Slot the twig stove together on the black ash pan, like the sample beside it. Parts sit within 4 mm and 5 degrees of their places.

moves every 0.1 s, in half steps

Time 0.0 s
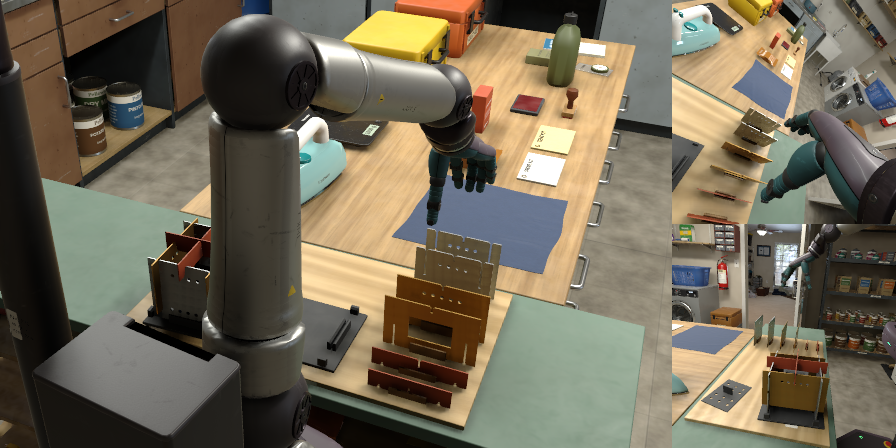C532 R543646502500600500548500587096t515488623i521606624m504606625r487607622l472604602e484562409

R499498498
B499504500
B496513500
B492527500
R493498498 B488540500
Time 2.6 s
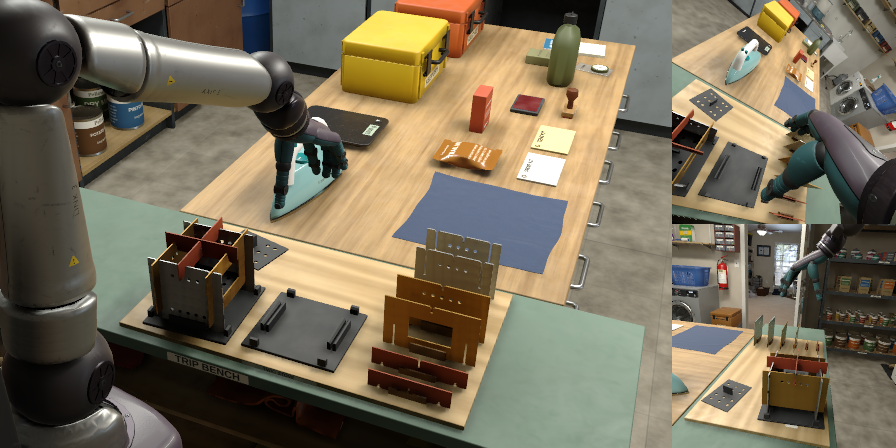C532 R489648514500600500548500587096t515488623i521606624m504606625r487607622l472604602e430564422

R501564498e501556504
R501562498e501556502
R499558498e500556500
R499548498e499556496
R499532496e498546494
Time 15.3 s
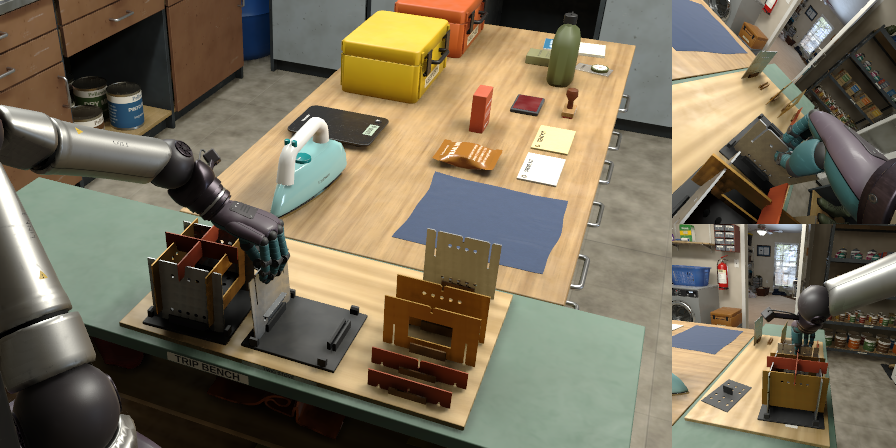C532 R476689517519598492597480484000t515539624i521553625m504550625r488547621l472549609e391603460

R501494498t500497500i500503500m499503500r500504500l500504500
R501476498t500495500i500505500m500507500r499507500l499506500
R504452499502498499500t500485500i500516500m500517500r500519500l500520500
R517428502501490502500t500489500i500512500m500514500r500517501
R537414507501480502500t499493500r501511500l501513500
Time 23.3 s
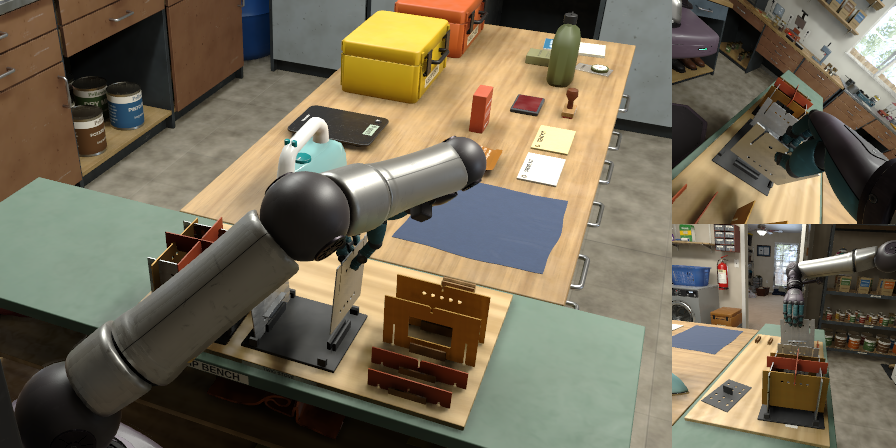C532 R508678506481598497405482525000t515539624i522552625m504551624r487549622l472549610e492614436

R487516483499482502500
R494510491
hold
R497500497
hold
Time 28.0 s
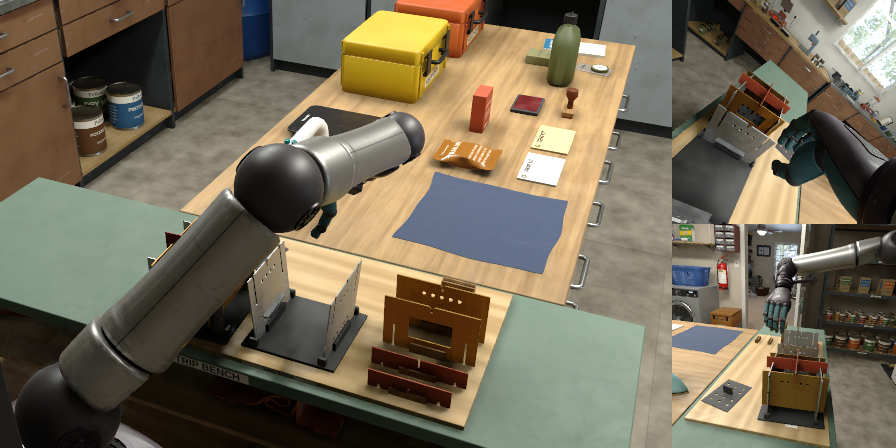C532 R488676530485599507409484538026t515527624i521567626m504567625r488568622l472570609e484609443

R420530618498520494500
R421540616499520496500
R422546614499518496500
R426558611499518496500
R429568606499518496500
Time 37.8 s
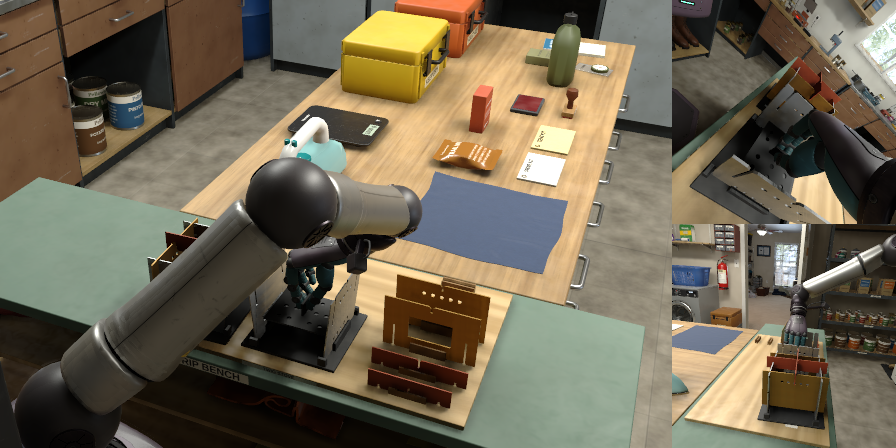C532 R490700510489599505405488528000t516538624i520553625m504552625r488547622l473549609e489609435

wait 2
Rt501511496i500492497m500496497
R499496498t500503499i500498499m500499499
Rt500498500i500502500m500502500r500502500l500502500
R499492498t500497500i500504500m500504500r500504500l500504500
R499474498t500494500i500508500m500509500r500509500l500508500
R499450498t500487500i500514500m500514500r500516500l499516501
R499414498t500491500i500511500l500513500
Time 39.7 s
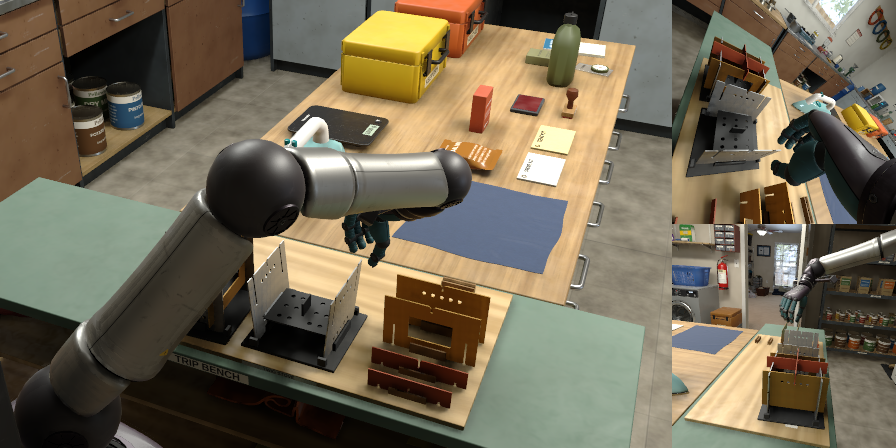C532 R516675510494599512443487581026t515526624i521567625m504567625r487568622l472569610e480598423

R585506500502568499500
R585510500502568499500
R584514498502568499500
R582518499502568499500
R581522499502566499500
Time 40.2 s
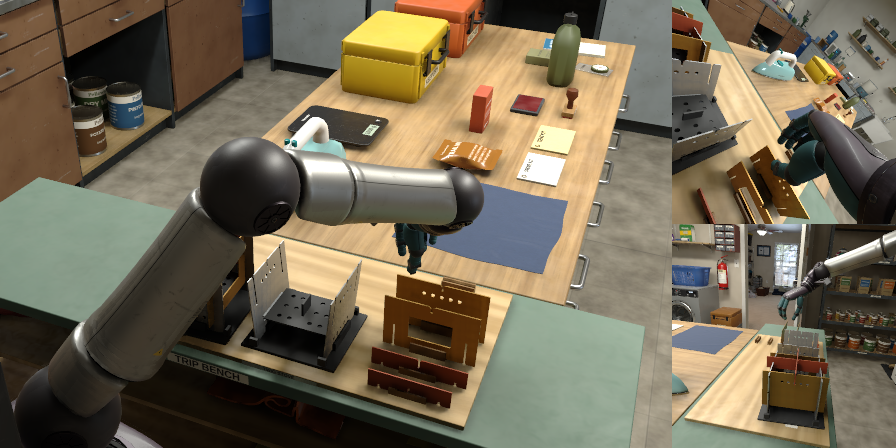C532 R533678510500599514487486598026t515526624i521567625m504567625r487568622l472569610e479597422

R575526501502562499500
R566530501502556499500
R551530499501542498500
R533528500499528498500
R518520499499516498500
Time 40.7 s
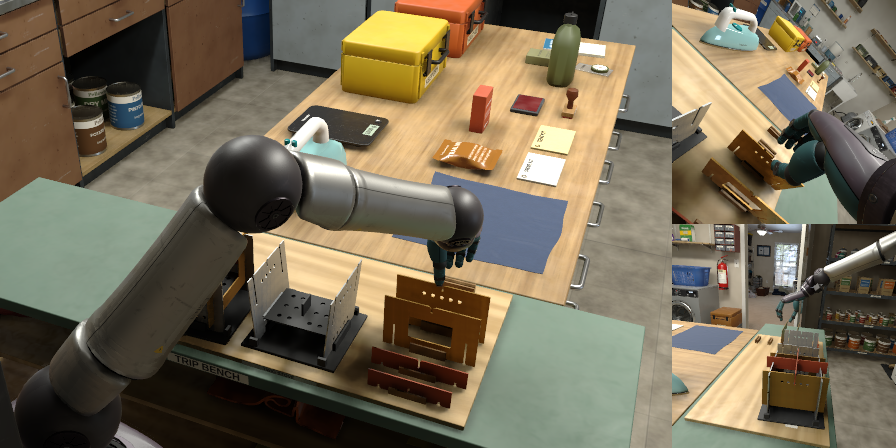C532 R545684510505599514519485597026t515526624i521567625m504567625r487568622l472569610e480598425

hold
R502504499
hold
R498500499
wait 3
R498528501t500506500i500495500m500495500r500495500l500494500
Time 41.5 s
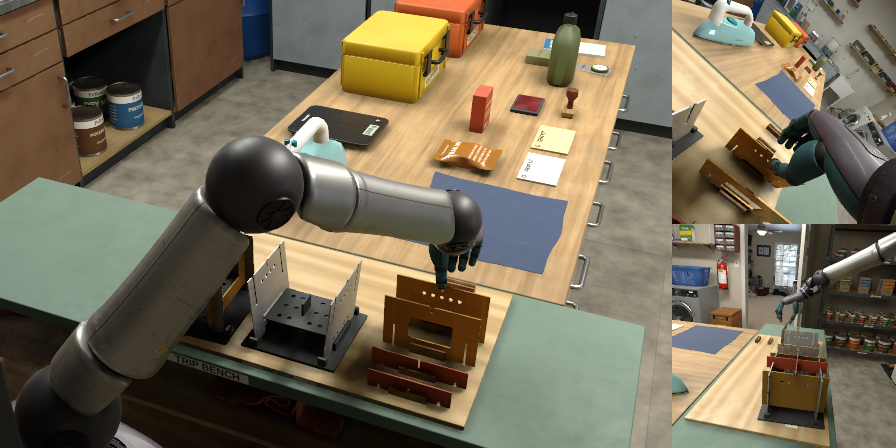C532 R546685510505599514521485597026t515526624i521567625m504567625r487568622l472569610e480598425

R497556503501498502500
R497566503i500495500m500495500r500495500l501494499
R499552502t499504500i500495500m500495500r500495500l501493499
R498528501t499504500i500495500m500495500r500495500
Rt500504500i500494500m500495500r500495500l500496500
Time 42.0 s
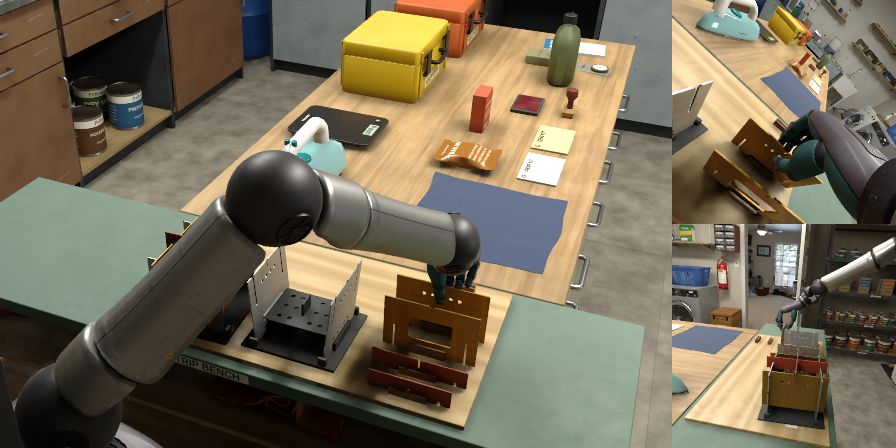C532 R546695511504599514520485597011t515533624i521559626m504560626r487560622l473559609e485602425

Rt500504500i500494500m500494500r500495500l500496500
Rt500505500i500494500m500494500r500495500l500496500
Ri500494500m500494500r500495500l500496500
Rt500505500r500496500l500497500
Rt501506498i499495498m500499499r500494500l500495500
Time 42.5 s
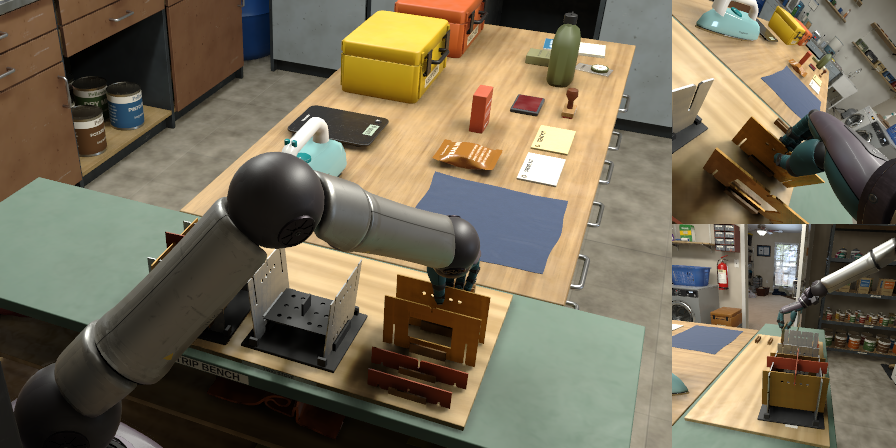C532 R546695511504599514520485597000t515538625i522553627m504551626r487552622l472554609e485603425

Rt501514495i499492496m500498498
Rt502520491i499489494m500496497
Rt502518492i499488495
Rt502518493i499486495m501495498r501496498l500499500
hold
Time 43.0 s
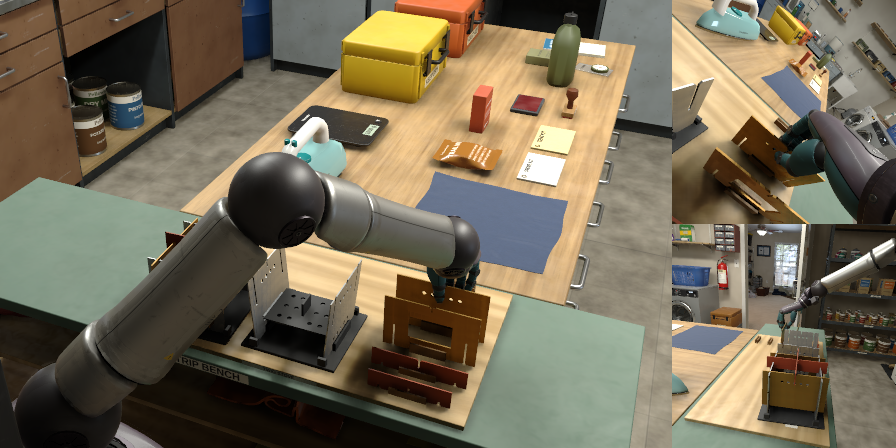C532 R546696511504599514520485597000t516540624i522553626m504551625r487549622l472550609e485603425

Rt501518493
hold
hold
R497476497
R497450497
R497408497
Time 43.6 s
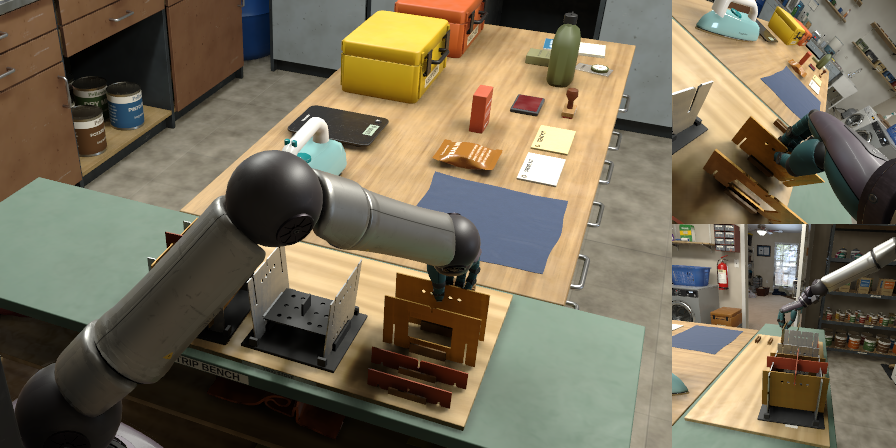C532 R546693511504599514520485597000t516539624i523552626m505550625r488547622l472549609e484602425

R497374497
R487354499
R474350503
R439368512498500501500
R402394520496500501500
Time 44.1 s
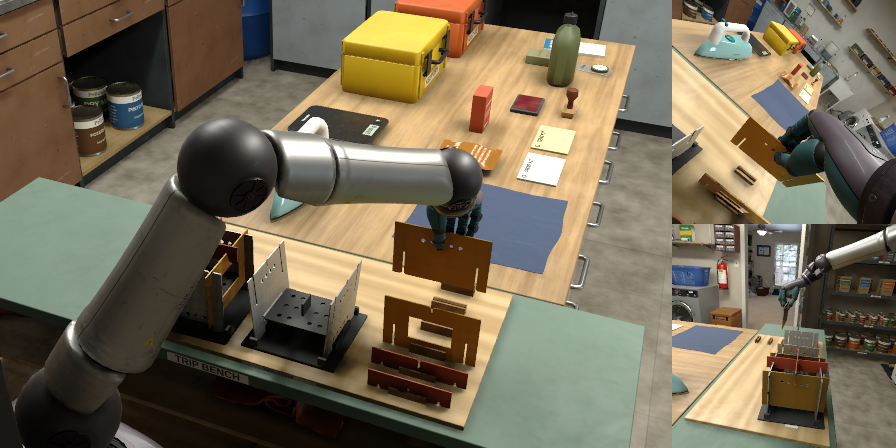C532 R542667512505599514520485597000t516539624i523552626m505550625r488548622l472549609e472592425

R370424526
R354446528496500501500
R346466528496498501500
R346480528496498501500
R354496528496498501500
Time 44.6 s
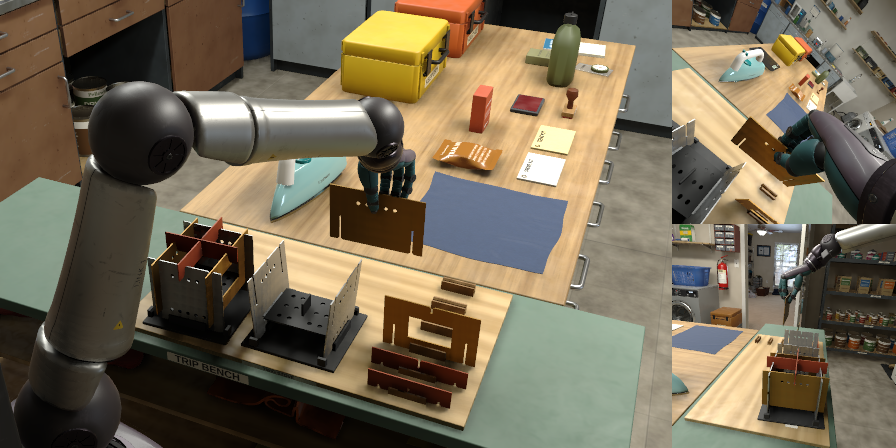C532 R514656518504599511520488597000t516539624i523552626m505550625r488548622l472549609e452583423

R370508524
R401518518
R435522511498500501500
R466518505
R484510500i497486494m500497499
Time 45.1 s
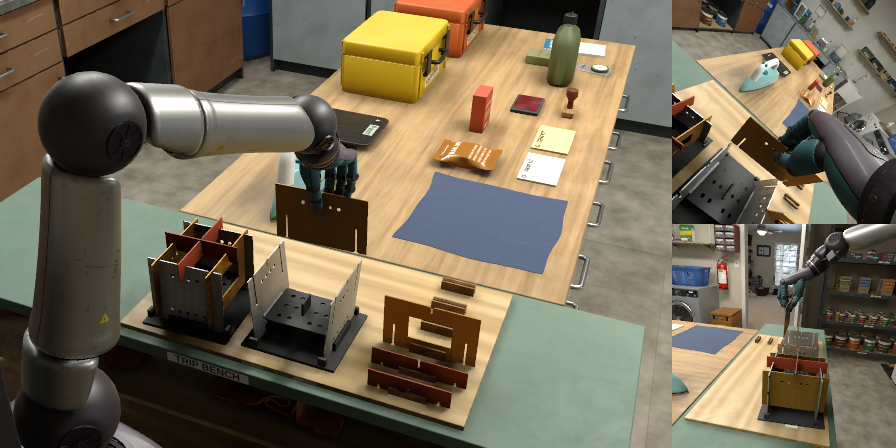C532 R495659522504599510520490598000t516539624i523552626m505550625r488548622l472549609e443581422

hold
R497500497
hold
hold
hold
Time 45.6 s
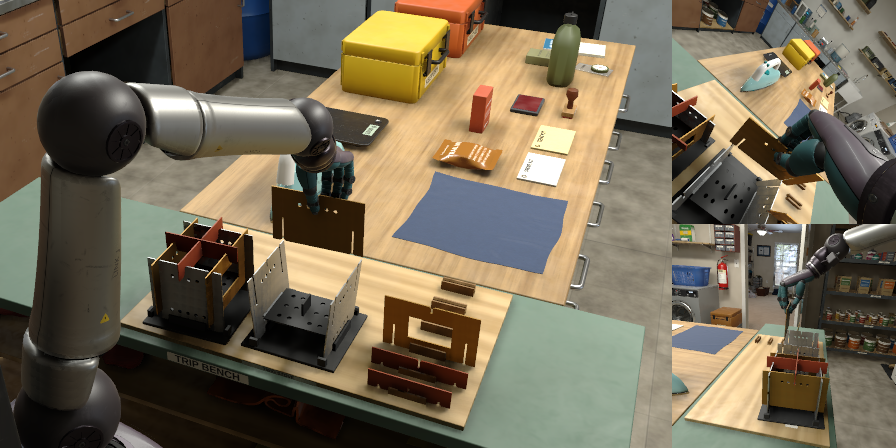C532 R495660522504599510520490598000t516539624i524552626m504550625r488548622l472549609e443581422

hold
R499498498500502500500
R501504498498504501500
R501508498498508501500
R501512498498510501500
R501512498498508501500
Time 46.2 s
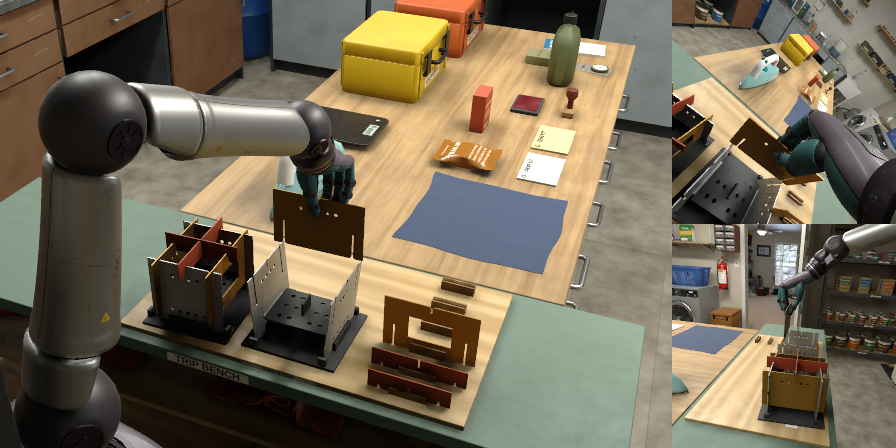C532 R495662522504600508524491597000t516539624i524552626m504550625r488548622l472549609e443581422

R501512498
R501512498
R499512498t500520492i496486493m500497498
R499512498
R501512498501500502500
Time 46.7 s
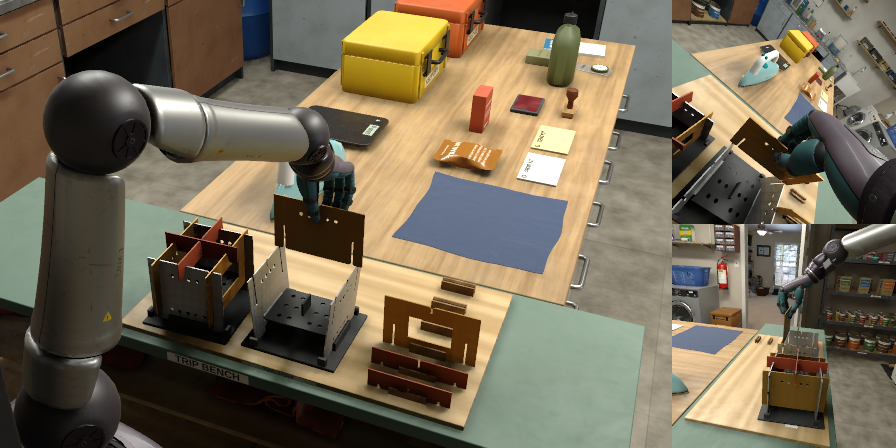C532 R495665522504600508525492597000t516539624i523552625m504550625r488548622l472549609e443581423

R503514497
R505514495501500504500
R505512495
R505512495501500504500
R503512495
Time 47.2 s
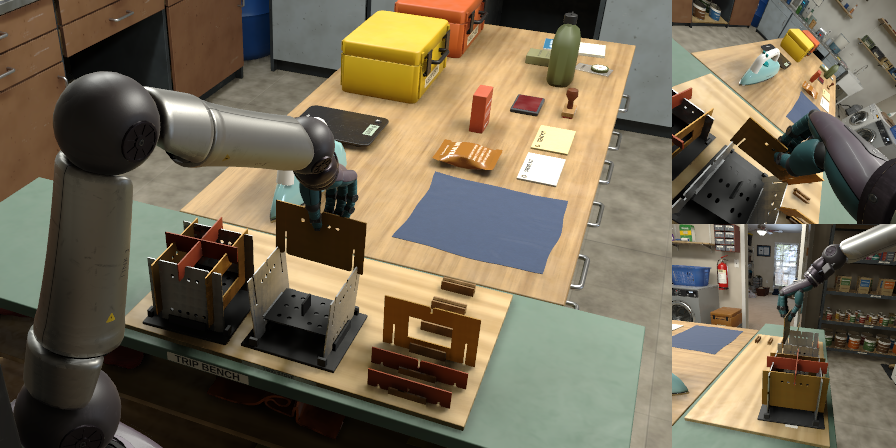C532 R496668521501600508525492596000t516539624i523552625m504550625r488548622l472549609e445581424

R503512495503500503500
R503512497
R505512497503500503500
R505512497
R505512495501500504500
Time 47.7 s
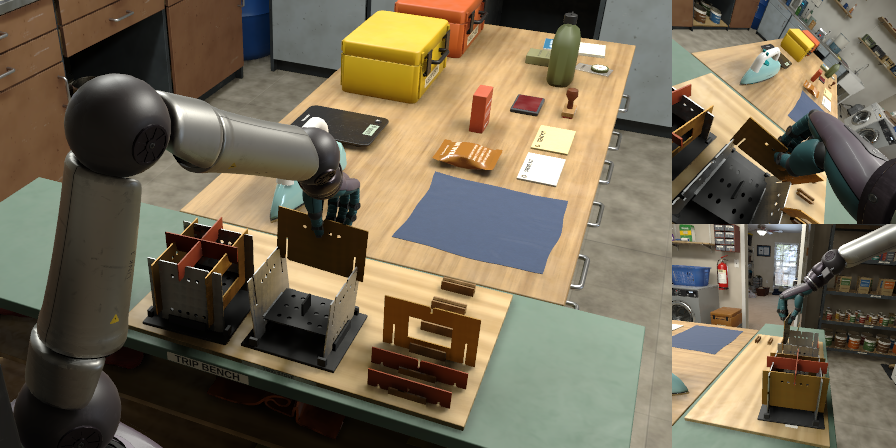C532 R497671521499600510525491596000t516539624i523552625m504550625r488548622l472549609e448582424

R505512495
R505512495501500504500
R503512497
R503512497501500504500
R503512497
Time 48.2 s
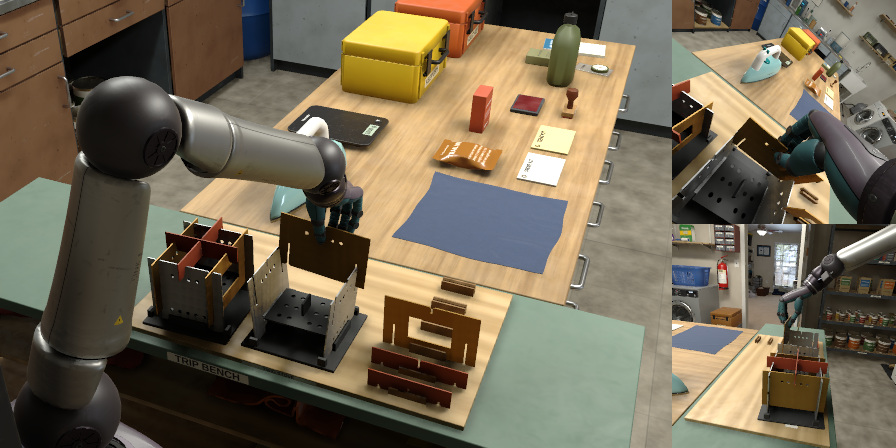C532 R497674521497599510525491596000t516539624i523552625m504550625r488548622l472549609e450583424

R503512495
R501512496
R499512496
R499514498
R499512498
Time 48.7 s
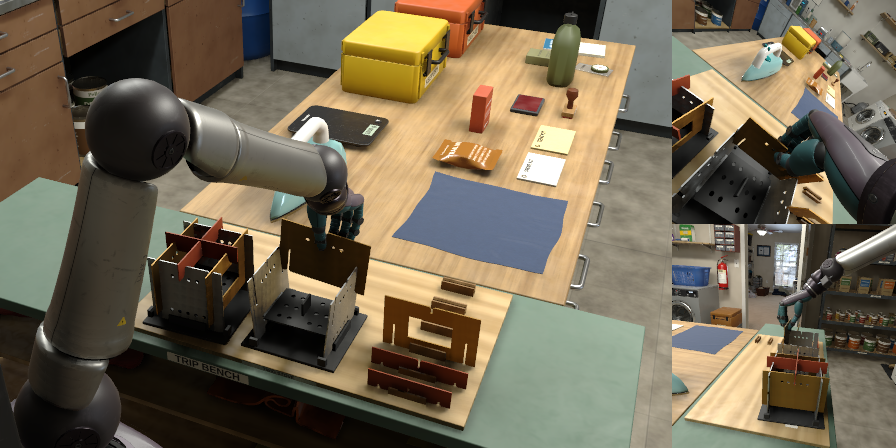C532 R498677520496599510525491596000t516539624i523552625m504550625r488548622l472549609e452583425

R496508499r501496498
R490502501
R486500504
R485498504
R486500504499500496500
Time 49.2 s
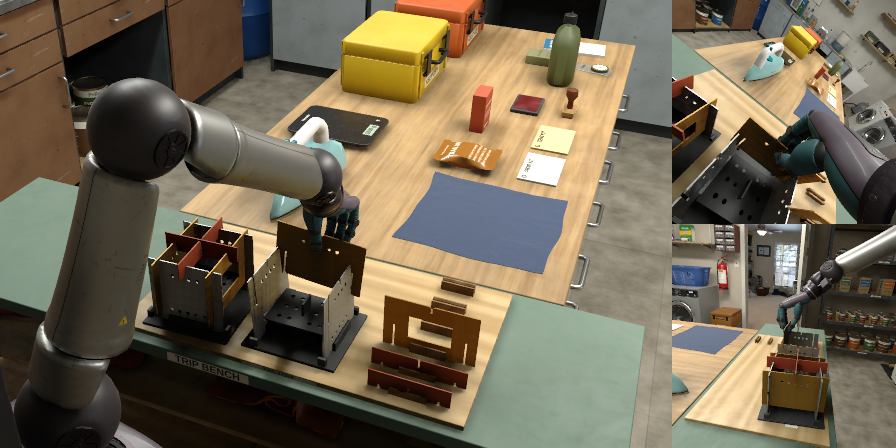C532 R496678521496599510525491596000t516539624i523552625m504550625r488548622l472549609e452584425

R488504503498500492500
R488508503497500488500
R488510503497500488500
R494510500
R499510496500500494500
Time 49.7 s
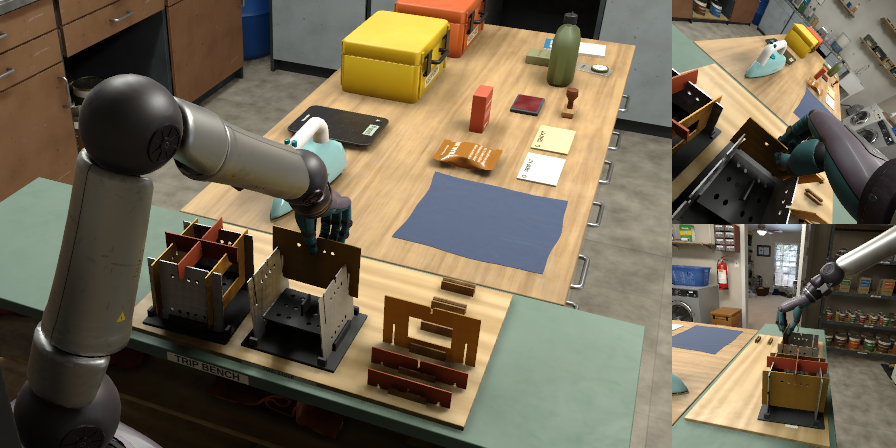C532 R494680522503600508525491596000t516539624i523552625m504550625r488548622l472549609e450583427

R504510493503502497500
R504512493506500498500
R505512495506500498500
R503512495
R501512498
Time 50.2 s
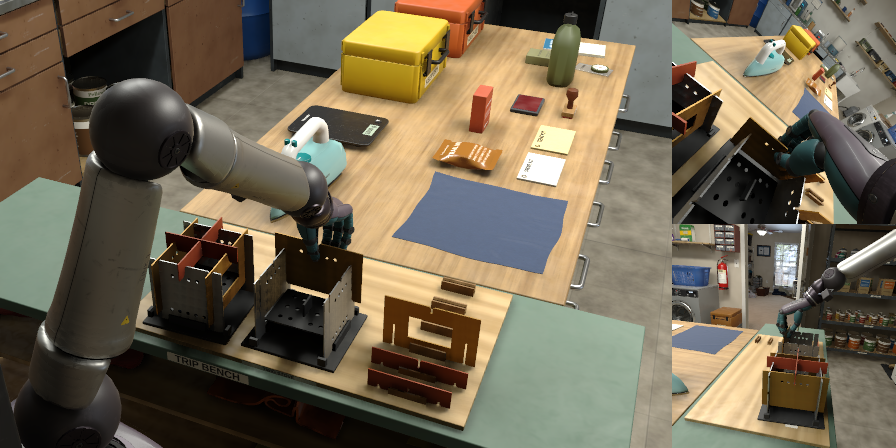C532 R495683521504599511525488596000t516539624i523551625m504550625r488548622l472549609e453584426

R499514496
R499514498
R499514498
R499514498
R499512498498500501500
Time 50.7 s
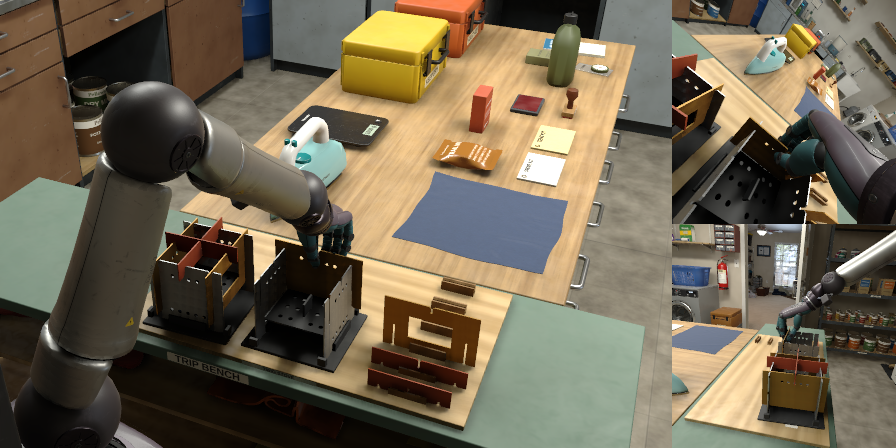C532 R495686521504599511525488596000t516539624i523552625m504550625r488548622l472549609e456585426

R499512498496500501500
R500512500494500502500
R500512500
R500508500496500501500
R499504498
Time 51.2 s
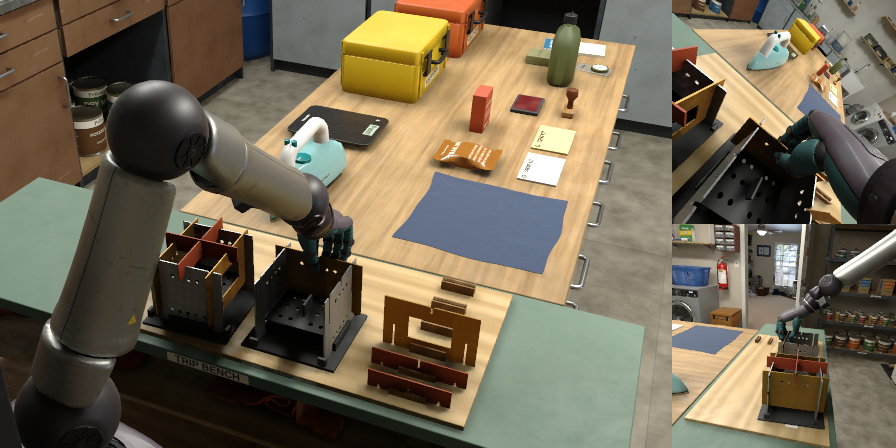C532 R495689522503600508525491596000t516539624i523552625m504550625r488548622l472549609e456586429

hold
hold
hold
Rt500510496i498493497m500498499r500498499
R499498498t499500500i500499500m500500501r500500501
Rt500498500i500502500m500502500r500502500l500502500
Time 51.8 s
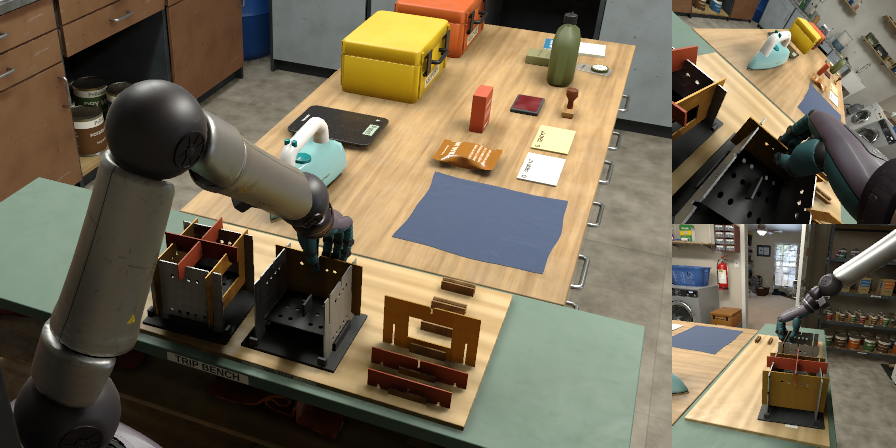C532 R495689522503600507525492597000t516538624i523553626m504551625r488548622l472549609e456585429

R499494498t500496500i501504500m500504500r500505500l499504500
R499476498t500490500i501512500m500510501r500515499l499514501
R503456495t499486500i499516500m500513500r500516501l499516501
R519434487502500499500t499491500i498511500m500512500r500510500l500512500
R542424472t500497500r500507500l501507499
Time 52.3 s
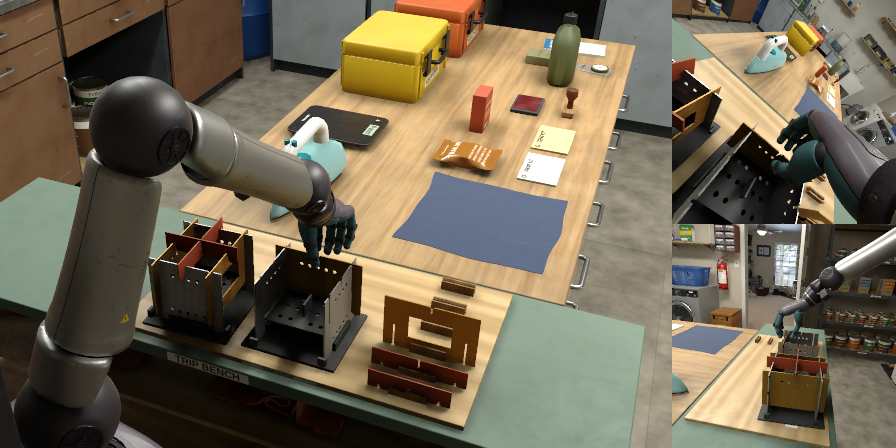C532 R496682521504600508525491597026t515525625i522568626m504565625r488564622l471565609e453584428

R577438455504498499500t500501500l501505499
R602460440504498499500l501504500e520502472
R618484431506496498500
R624500428
R624510428506496498500
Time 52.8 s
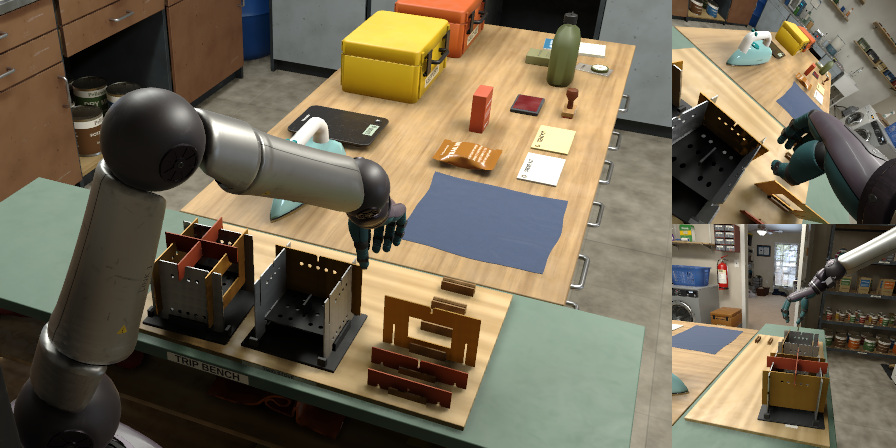C532 R515676511504599510523489597026t515526625i521568626m504567625r488568622l472570609e457585422

R621520427506498498500
R612528431505498497500
R600534439505498497500
R573536456
R546534471
